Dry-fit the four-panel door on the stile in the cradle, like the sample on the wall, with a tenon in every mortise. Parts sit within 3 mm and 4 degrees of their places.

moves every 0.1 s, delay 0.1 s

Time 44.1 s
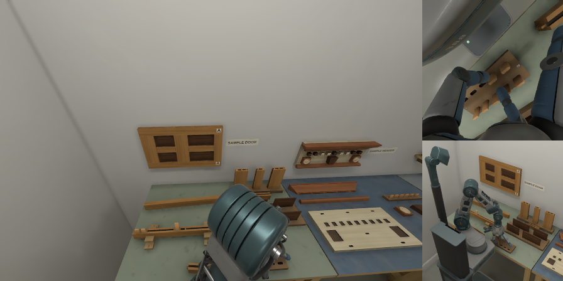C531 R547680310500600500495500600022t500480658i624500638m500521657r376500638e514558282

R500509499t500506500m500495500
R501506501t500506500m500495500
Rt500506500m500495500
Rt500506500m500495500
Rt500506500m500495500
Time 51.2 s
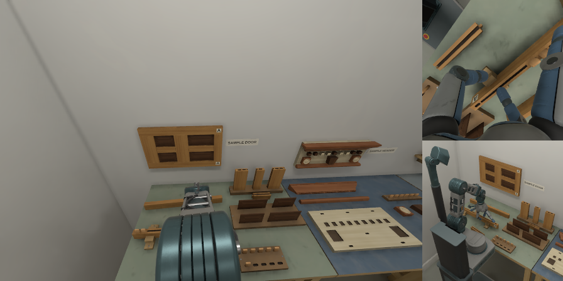C531 R493667329499600506495494600030t500476657i624500638m500524658r376500638e497555270

R547508480498500499500
R547507481498500500500e511502495
R546507481497500500500e512503497
R547507479e512502501
R546507481498501499500
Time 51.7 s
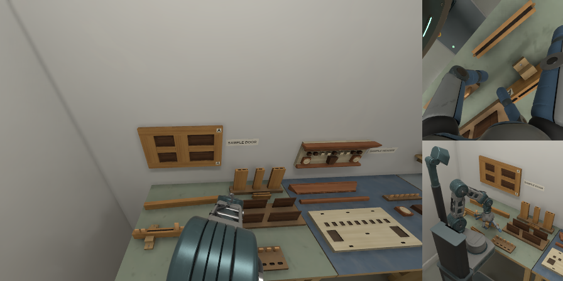C531 R518671319499600503494497600030t500476657i624500638m500524658r376500638e502555268

R545508482
R541508483498500499500
R527511489
R513514495
R504510498
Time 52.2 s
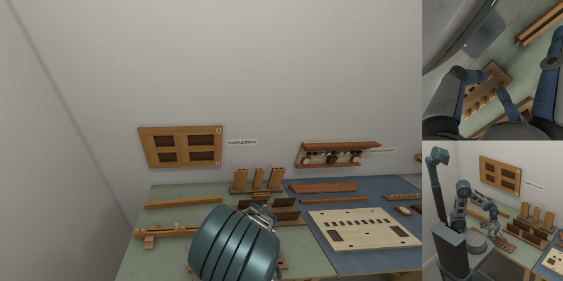C531 R538677310499600500494500600030t500476657i624500638m500524658r376500638e509557273

hold
hold
R500500501
R500501501t500505500m500494500
R501505500
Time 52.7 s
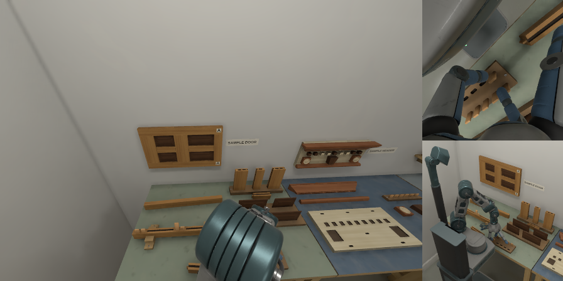C531 R538678310500600500495500600030t500476657i624500638m500524658r376500638e509557274

R501509500t500505500m500494500
R501511500t500505500m500494500
R500511500t500505500m500494500
R500508500t500505500m500494500
R500505500t500505500m500494500
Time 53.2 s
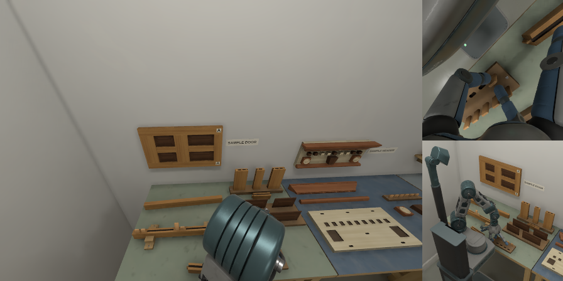C531 R538683310500600500495500600012t500484657i624500638m500515658r376500638e512558278

R500503500t500505500m500494500
Rt500505500m500494500
Rt500507496m500488493
Rt500521485i497500503m500466473r503500503
Rt500533472i494500505m500452450r506500506
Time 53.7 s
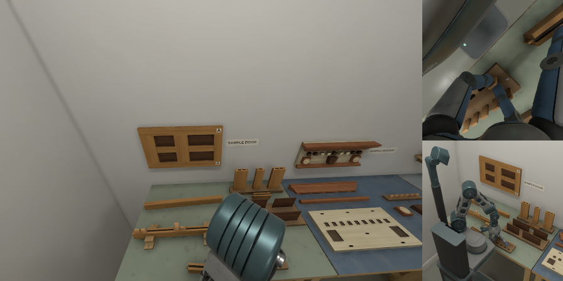C531 R538684310500600500495500600003t500488658i624500638m500511658r376500638e512559279

Rt500536469i493500506m500450444r507500506
Ri493500506r508500506
R500498500t500534471i493500505r507500506
R500491500i493500505m500451445r507500505
R500482500i493500505r507500505
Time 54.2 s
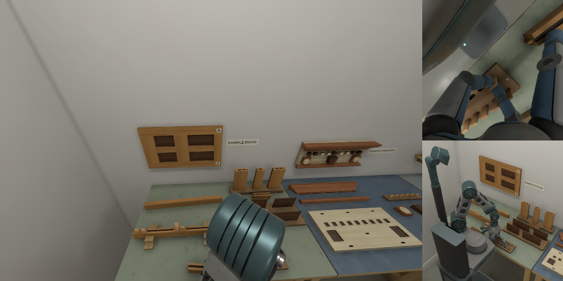C531 R538682310500600500495500600000t500490656i613500647m500509657r387500647e511558277

R499473501i493500505r506500504
R496468505501500500500t500534472i493500505r506500504
R487471519502500500500
R477477534502500500500t500532474i499500500m500450444
R471482542502500500500i503500498
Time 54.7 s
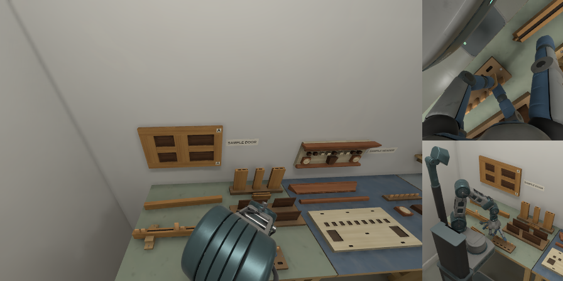C531 R534669316500600502495498600000t500491655i605500653m500510657r394500652e503555271

R470484543
R470485543502500501500i499500501
R471487542502500501500
R474498536503500501500i499500500
R480510528i503500498m500449443
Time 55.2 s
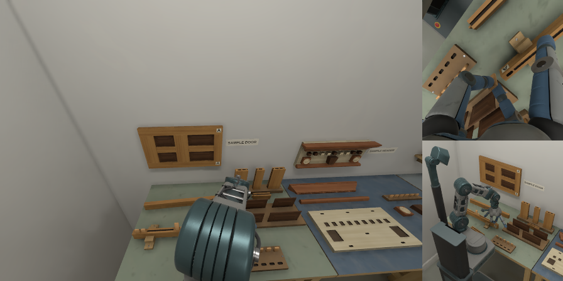C531 R518661338500600505495495600000t500491655i606500652m500510657r395500653e501556278

R489519515502499501500
R497521505502499500500
R501513499
R501504499
hold
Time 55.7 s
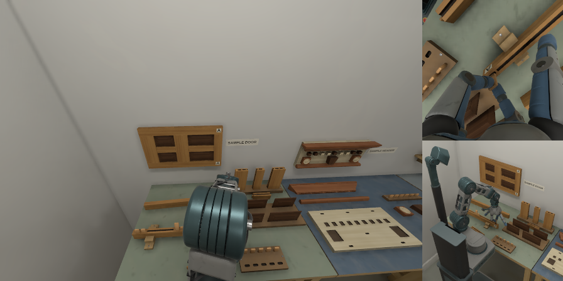C531 R514669344500600507494493600000t500491655i609500650m500510657r395500653e502558284

hold
R500503501
R500505502
R500507502
R500508500502500500500
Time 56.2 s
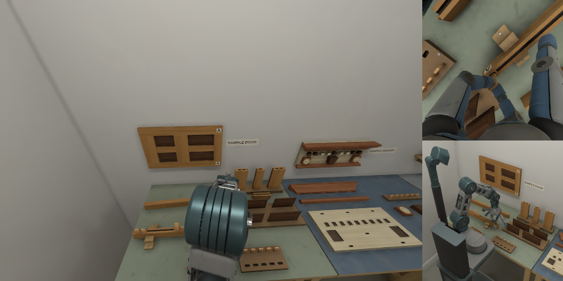C531 R514670344500600508494492600000t500491655i609500650m500510657r395500653e502558286

R500508498503500501500t500532475m500449442
R500508497503500501500
R500510498502500500500
R500513498
R500516498e503507506
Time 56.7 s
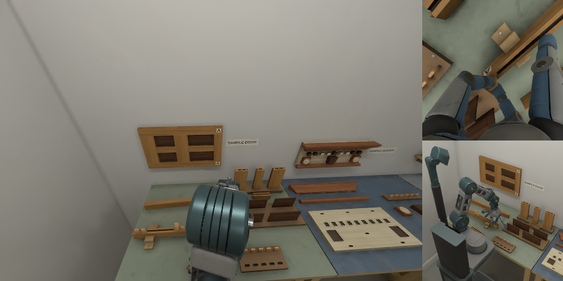C531 R514674344500599512494488599000t500491655i609500650m500510657r395500653e503559286

R500518498
R499518497
R499518497t500533473m500450445
hold
R499517498
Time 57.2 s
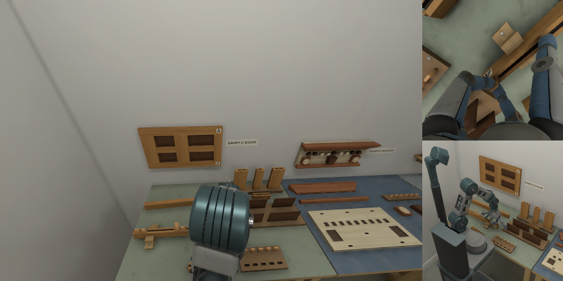C531 R514677345500599514495486599000t500493653i609500650m500511658r395500653e503560288

hold
hold
R500508499t500517489m500468477
R500502500t500499500m500499500
R500500501t500498500m500502500
Rt500496500m500504500
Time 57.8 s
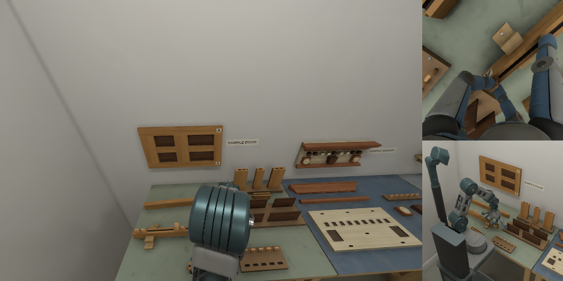C531 R514676344500599512495488599003t500491654i609500650m500513658r395500653e503560287

Rt500489501i504500497m500512499r495500496
R500499500t500484503i507500495m500513499r490500493
R500492500t500484504m500509500r489500492
R500484500t500494503i506500495m500503500r487500490
R501478500t500500501i506500495r490500492
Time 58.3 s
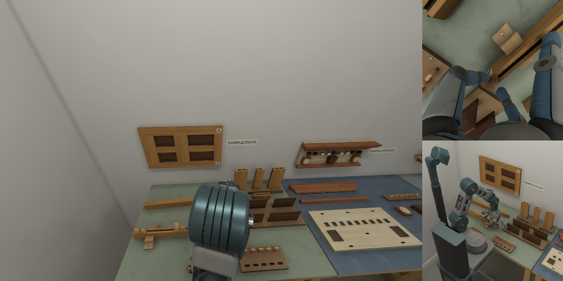C531 R514674344500599512494488599032t500474657i615500646m500525657r386500646e503559285

R501477500i506500495r492500494
R500485500t500501500i506500495
Ri505500495r498500498
Rr499500499
hold
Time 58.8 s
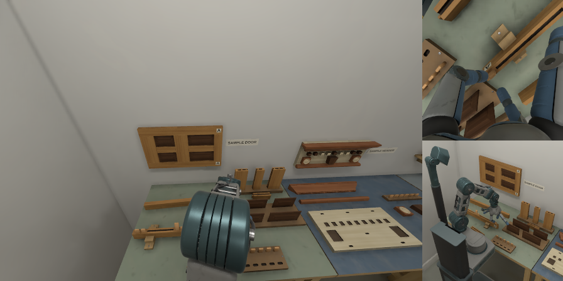C531 R514667344500599512494488599031t500476657i623500640m500525657r376500639e502557281

hold
Rt500490503i496500503m500510503r504500503
Rt500468506i487500510m500532506r513500510
Rt500446504i477500516m500554504r523500516
Rt500444497i474500515m500558497r526500515
Rt500461494i480500511m500542494r520500511
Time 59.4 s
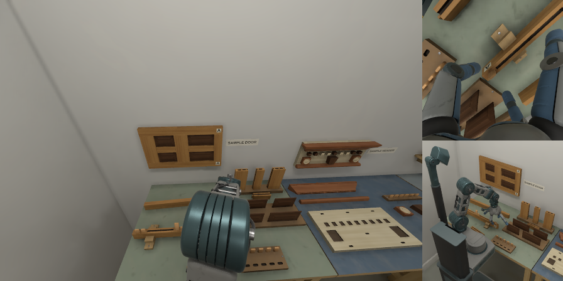C531 R514667344500599512494488599108t500435664i609500650m500561664r391500650e502557281

Ri489500505m500523494
hold
hold
R501491501500498500500t500505499i493500500m500495499r506500500
R504481504499495500500t500512500i487500500m500489500r512500500
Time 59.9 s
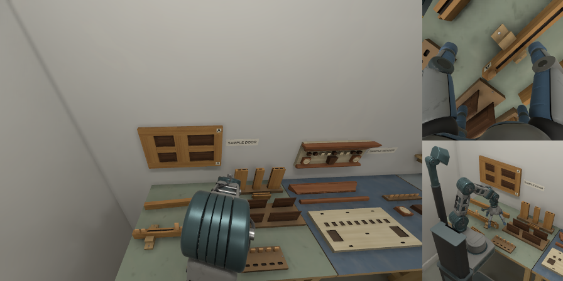C531 R514666344500599512494488599161t500407658i594500657m500593658r407500658e502557280

R512474513497491500500i488500500m500488500r511500500
R521471522495487500500t500511500i488500500m500489500r511500500
R528472530495486499500t500511500i488500500m500489500r511500500
R532475534496486499500t500510500i488500500m500489500r511500500
R533477535497487499500t500511500i489500500m500489500r510500500
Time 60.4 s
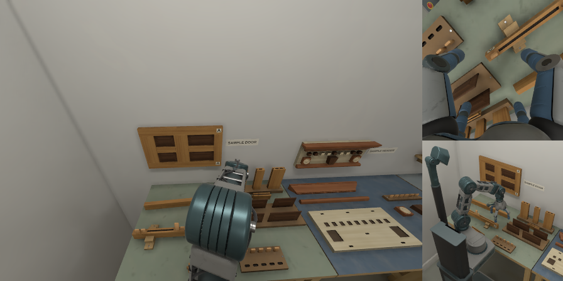C531 R524652354499600505474495596132t500425658i575500658m500576658r424500658e505558290

R534478536497487499500t500511500i489500500m500489500r510500500
R531479538498486499500t500510500i488500500m500489500r510500500
R527482542499486499500t500511500i489500500m500489500r510500500
R520487547499486500500t500511500i488500500m500489500r510500500e518517543
R513491551499486500500t500511500i488500500m500489500r511500500
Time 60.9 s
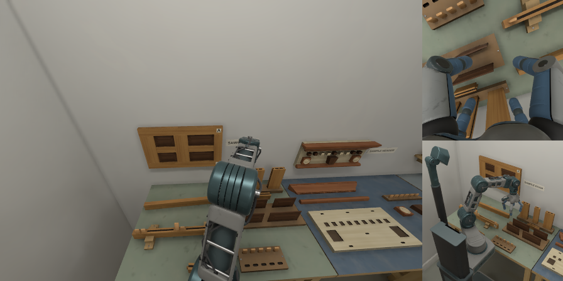C531 R540641374500600501450499587100t500441658i559500658m500560658r438500658e514563311

R508493553500486500500t500512500i488500500m500488500r511500500
R507494553501486500500t500506500i490500500m500488500r512500500
R507495551501487500500t500506500i495500500m500495500r511500500
R506497546501488500500i496500499m500495499r506500499
R504505533501492500500t500504499i495500499m500495499r504500499
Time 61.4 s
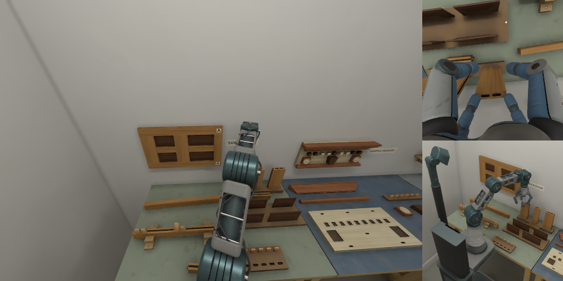C531 R545637402500600499430500571073t500454658i545500658m500546658r454500658e524574335

R502511518501496500500t500501500i498500500m500497500
R500508506m500499500r501500500
hold
R500501500i501500500
hold
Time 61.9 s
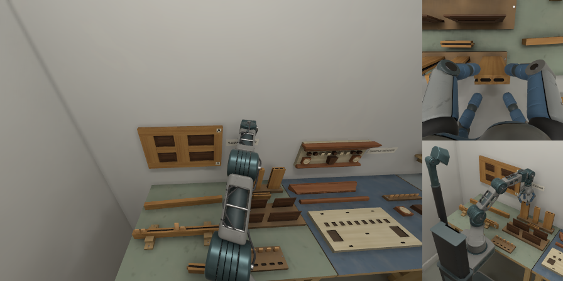C531 R546640409500600500426500567068t500456658i543500658m500543657r456500657e525577339

R500501500t500506499i495500500m500495500r505500500
R500507500
R501515500t500506500i495500500m500495500r505500500
R501520500t500505500i495500500m500495500r505500500
R500520499t500505500i495500500m500495500r505500500
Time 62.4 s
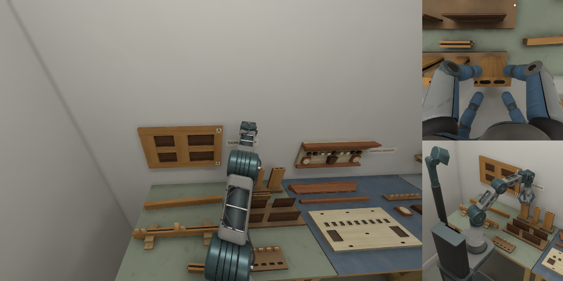C531 R546644409500600500426500567058t500462657i538500657m500539657r461500657e525578340

R500515499t500505500i495500500m500495500r505500500
R500510500t500505500i495500500m500495500r505500500e498506500
Rt500505500i495500500m500495500r505500500
Rt500505500i495500500m500495500r505500500
R500500500t500505500i495500500m500495500r505500500
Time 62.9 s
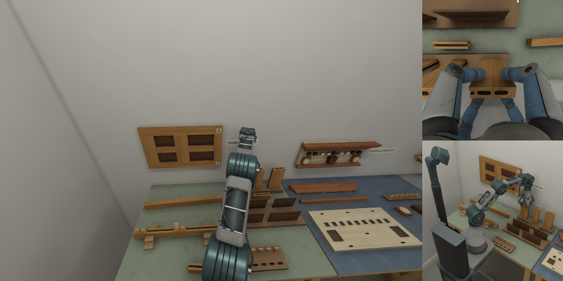C531 R546650408500600500426500567043t500470657i531500657m500531657r468500657e525580340

Rt500505500i495500500m500495500r505500500
Rt500505500i495500500m500495500r505500500
Rt500499500i495500500m500499500r499500500
Rt500508496i488500495m500488495r512500495
Rt500524486i466500479m500465479r535500479
Rt500536476i451500460m500450460r551500460
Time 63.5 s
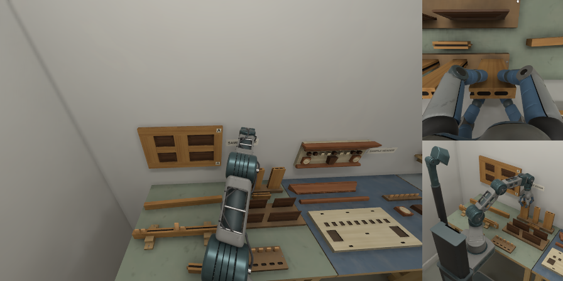C531 R546651408500600500426500567031t500476656i524500657m500526657r474500657e525580340

Rt500537474i449500454m500447454r552500455
Ri450500455
Rm500449455
hold
Rt500535476
hold
R500497500
R500490500
R500482500
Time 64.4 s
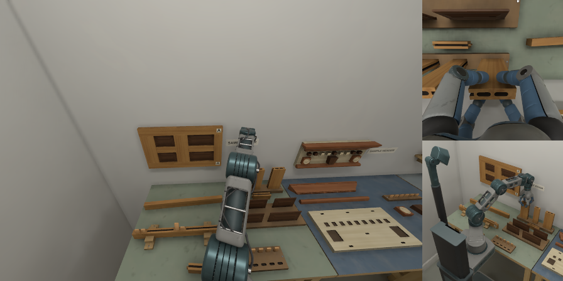C531 R546649409500600500426500567028t500477655i523500656m500524656r475500656e525579339

R500475499
R499471498
R488470493
R474473487
R461481479
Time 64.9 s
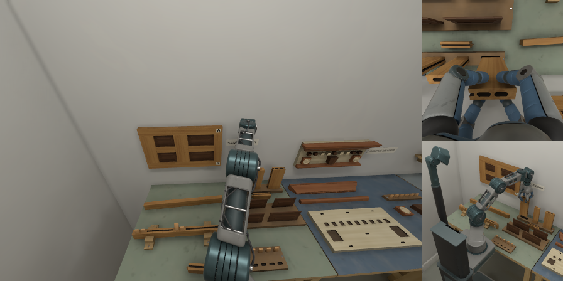C531 R538634405500600501426500567028t500477655i523500656m500524656r475500656e522574336

R454490474e470488471
R451493473
R450493473
R451494473
R451494473
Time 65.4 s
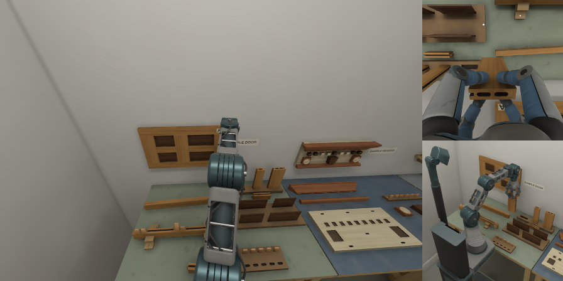C531 R512631390500600501426499567028t500477655i523500656m500524656r475500656e507567320

R450493474
R451493474
R451494473
R451494473e480499477
R451493473
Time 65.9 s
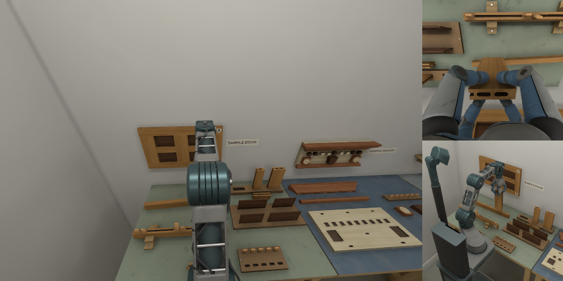C531 R488628378500600500426500567028t500477655i523500656m500524656r475500656e495563305

R451493473
R451494474t500534477m499449454r551500455
R451494474
R451493473
R451493473
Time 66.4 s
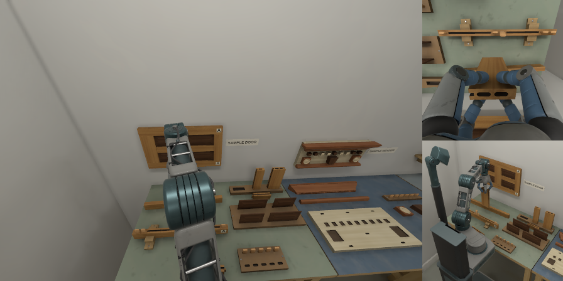C531 R461624363500600500426500567028t500477655i523500656m500524656r476500656e486562295

R451494474
R451495474e479508490
R451494473e476511490
R451494472500500500500e479504494
R451494474e484498500
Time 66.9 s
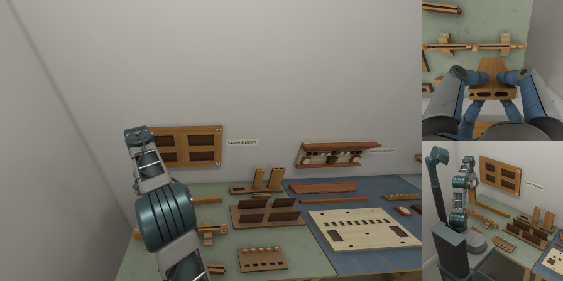C531 R434622349500600500426500567028t500477655i523500656m500524656r476500656e475565291

R453496476e490497506
R460506479e491500506
R470517483e490503501
R484523490e494502498
R496522497e499500498
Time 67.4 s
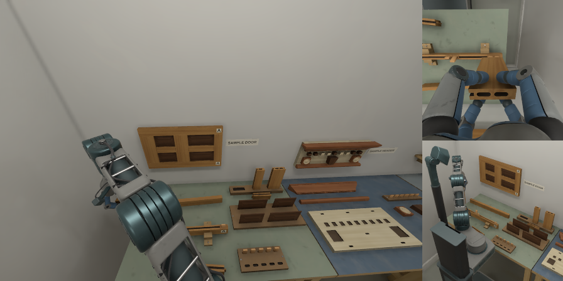C531 R415627339500600500426500567028t500477655i523500656m500524656r476500656e469566291

R501513501e501499500
hold
hold
Rm499449454
Rm499449454
R501499500t500534478m499449454
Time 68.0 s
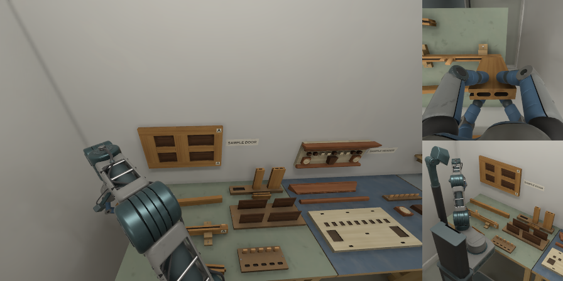C531 R415630339500600500426500567028t500477655i523500656m500524656r476500656e469565291

R501501501m499449454
R500505503500499500500m499449453
R500508503
R500509501m499449453
R501509499m499449453
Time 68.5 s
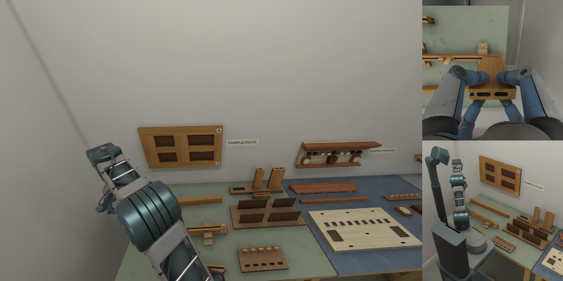C531 R415633340500600500426500567028t500477655i523500656m500524656r476500656e469566292

R501510499m499449453
R501510499m499449454
R501510499m499449454
R501508499m499449454
Rm499449453
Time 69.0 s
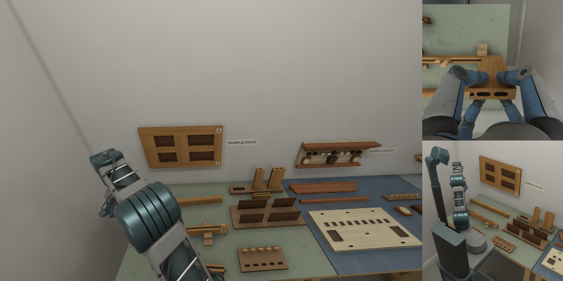C531 R415638339499600500426499567028t500477655i523500656m500524656r476500656e469566291

Rm499449453
Rm499449453
Rm499449453
Rt500518491i470500482m499469481r531500482
R500501500t500501500i499500500m500500501r499500500
Rt500498500i502500500m500502500r498500500
Rt500496500i504500500m500504500r496500500
Rt500489500i512500500m500510499r490500500
Rt500480501i520500500m500518500r482500500
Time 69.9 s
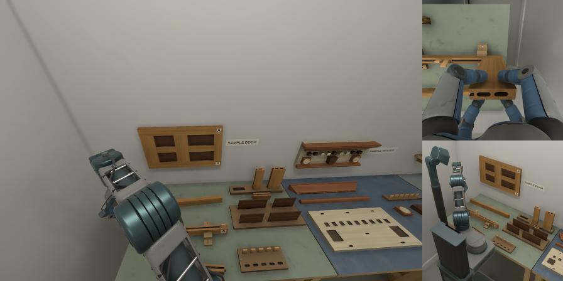C531 R415638339500600500426500567039t500472656i528500657m500530657r470500657e469566291

R500494500t500482501i518500500m500517500
R500485500t500491501i510500501m500509501r491500501
R501473501i502500500
R502461501r501500500
R514464505t500501500i499500500m500499500r501500500
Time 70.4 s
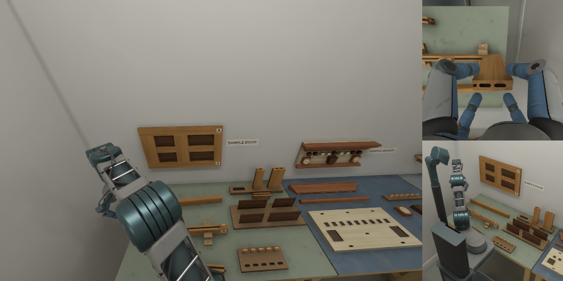C531 R415627339500600500426500567069t500456657i544500657m500544658r456500658e470565292

R533481512
R547495519
R551502520
R551504520
R551504520
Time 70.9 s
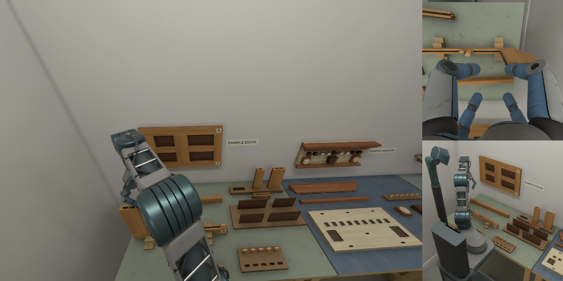C531 R438623348499600500425500567069t500456657i544500657m500544657r456500657e483559291

R551504520e518495498
R551504520
R550503519
R551504520
R552504520
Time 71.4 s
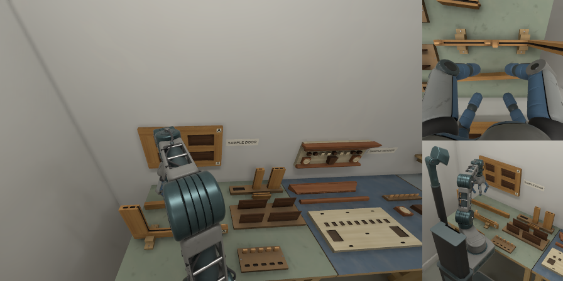C531 R468626360499600500425500567069t500456657i544500657m500544657r456500657e493556292

R551504520
R551504520
R551504520
R550503520
R550504520
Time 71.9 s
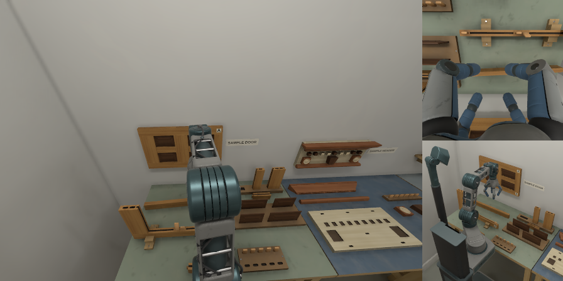C531 R493627369500600500425500567069t500456657i544500657m500544657r456500657e501556298

R551504520e513503518
R551504520
R550504519
R551504520
R551504520
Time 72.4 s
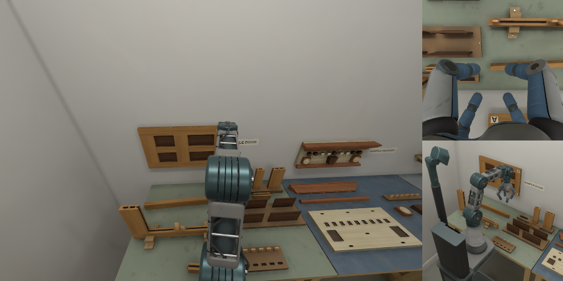C531 R521630380500600500426500567069t500456657i544500657m500544657r456500657e510557309

R550504520
R550504520
R551505520
R551504520
R551504520
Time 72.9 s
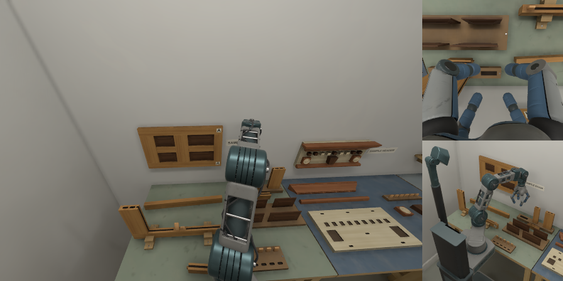C531 R548632390500600500425500567069t500456657i544500657m500544657r456500657e525561323

R551504520e529514526
R551505520
R550505519
R551504520
R551504520
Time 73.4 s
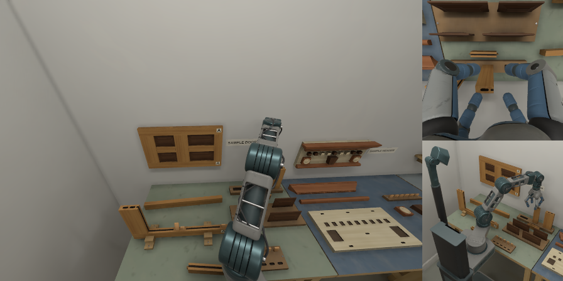C531 R576634401500600499426500567069t500456657i544500657m500544657r456500657e543569337

R551504520
R550504519
R548504519
R538508515
R523513508
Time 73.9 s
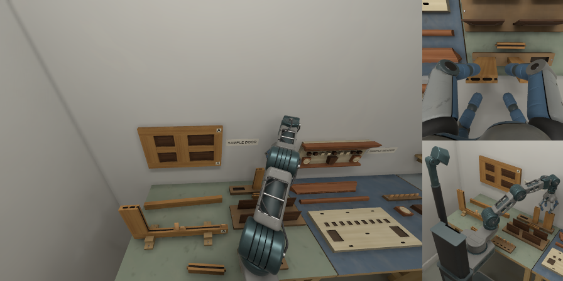C531 R601637410500600500426500567069t500456657i544500657m500544657r456500657e565582349

R508512504
hold
hold
R501500499
hold
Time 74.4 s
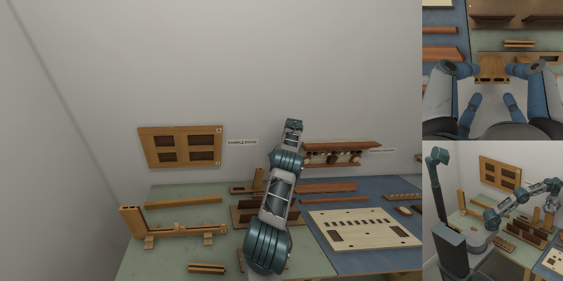C531 R603640412500600500426500567069t500456657i544500657m500544657r456500657e567584349

R500500500
R500504500t500505500i496500500m500495500r505500500
R500512499
R500517499i496500500m500495500r505500500
R500519500t500505500i496500500m500495500r505500500
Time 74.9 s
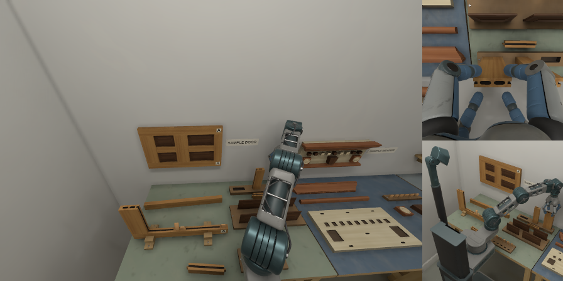C531 R603644411500600500426500567060t500461657i540500657m500539657r461500657e566584349

R500517500i496500500m500495500r505500500
R500513500t500505500i496500500m500495500r505500500
R500507500t500505500i496500500m500495500r505500500
Rt500505500i496500500m500495500r505500500e497538505
Rt500505500i496500500m500495500r505500500e497537505
